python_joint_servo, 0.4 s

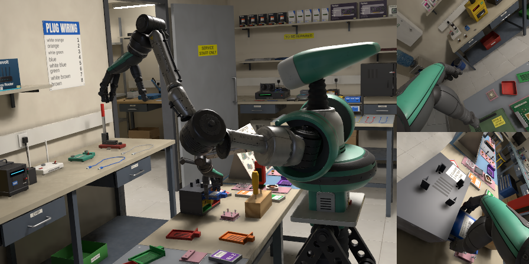R joints 63 37 -69 53 36 -94 111, 557 -427 98, -3 1 -100, -10 -100 -1, 70, tips 15 4 125, 23 89 125, 6 90 125, -10 42 56, -22 42 51. L joints 105 48 -45 78 69 -113 19, 483 330 624, 0 0 -100, -100 1 0, 96, tips 15 12 123, 21 -106 124, 4 -106 125, -13 -107 122, -28 -104 102. Torso joints 405. Base. Camera -270 1522 763, 40 -90 -18, -91 -40 -6
right.servo_j([1.092, 0.643, -1.200, 0.928, 0.633, -1.644, 1.936])
right.gripper.move(0.070)
right.move_thumb(0.015, 0.004, 0.125)
right.move_index(0.023, 0.089, 0.125)
right.move_middle(0.006, 0.090, 0.125)
right.move_ring(-0.010, 0.042, 0.056)
right.move_little(-0.022, 0.042, 0.051)
left.servo_j([1.841, 0.835, -0.786, 1.356, 1.197, -1.973, 0.339])
left.gripper.move(0.096)
left.move_thumb(0.015, 0.012, 0.123)
left.move_index(0.021, -0.106, 0.124)
left.move_middle(0.004, -0.106, 0.125)
left.move_ring(-0.013, -0.107, 0.122)
left.move_little(-0.028, -0.104, 0.102)
torso.move(0.405)
base.move(0.000, 0.000, 0.000)

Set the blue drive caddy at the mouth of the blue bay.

right.servo_j([1.092, 0.645, -1.199, 0.934, 0.634, -1.647, 1.938])
right.gripper.move(0.072)
right.move_thumb(0.015, 0.003, 0.125)
right.move_index(0.024, 0.090, 0.126)
right.move_middle(0.006, 0.091, 0.125)
right.move_ring(-0.011, 0.042, 0.056)
left.servo_j([1.841, 0.837, -0.786, 1.357, 1.198, -1.973, 0.339])
